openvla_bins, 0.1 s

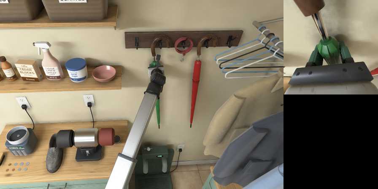R 85 -179 1269, -4 -51 86, 99 -11 -2, 46. Camera 1303, 2 -73 -69

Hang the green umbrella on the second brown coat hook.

128 128 128 128 128 128 97
